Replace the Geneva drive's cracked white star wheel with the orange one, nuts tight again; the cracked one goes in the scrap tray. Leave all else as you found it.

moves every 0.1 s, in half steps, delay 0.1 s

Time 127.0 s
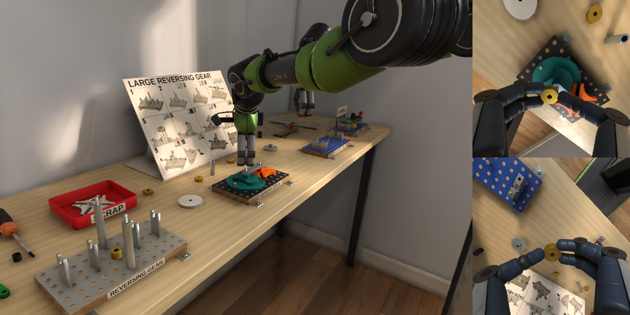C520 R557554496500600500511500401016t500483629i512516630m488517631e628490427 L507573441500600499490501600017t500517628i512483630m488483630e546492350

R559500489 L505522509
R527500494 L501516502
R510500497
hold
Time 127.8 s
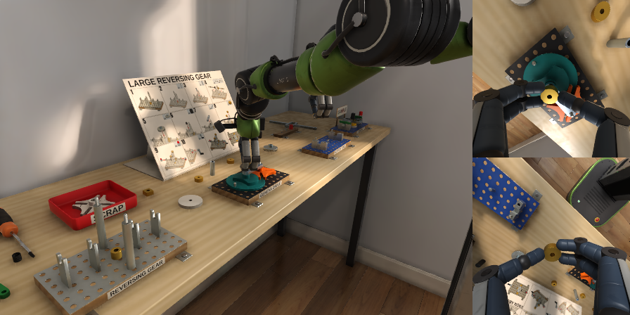C520 R564554494500600500511500401016t500483629i512516630m488517631e632489422 L507576442499600500483500599017t500517628i512483630m488483630e545492351

hold
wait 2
Lt500497500i500504498m500504498
L500500500
L500502500502500499500
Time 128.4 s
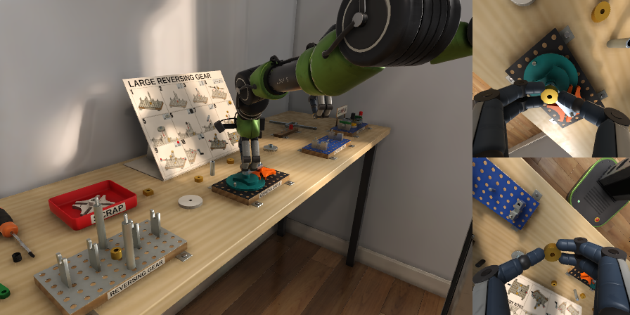C520 R564554494500600500511500401016t500483629i512516630m488517631e632489422 L507576442499600500483500599017t500517628i512483630m488483630e545492351

L500506500
L501508497
L501508497
hold
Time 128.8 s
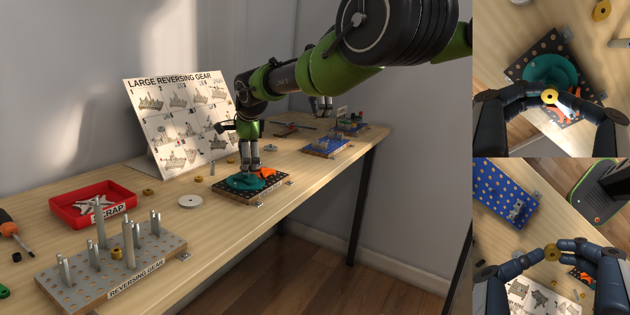C520 R564554494500600500511500401016t500483629i512516630m488517631e632489422 L507577442500600500483500599017t500517629i512483630m488483630e545492351

hold
hold
L501502497499532498500
L502502499499566498500
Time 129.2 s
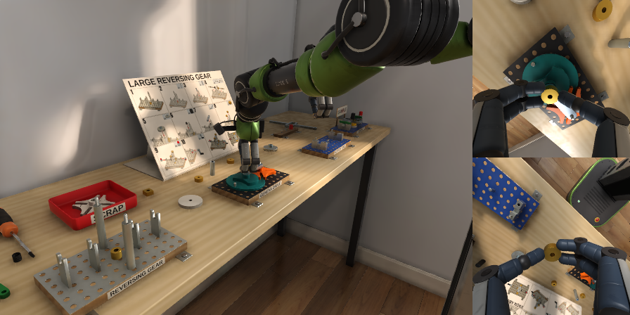C520 R564554494500600500511500401016t500483629i512516630m488517631e632489422 L507578442500600500486500599017t500517629i512483629m488483629e545492352

L502502499500596500500
L503502498502620499500
L503500498502638499500
L503500498502652499500t500495498i500503500m500503500
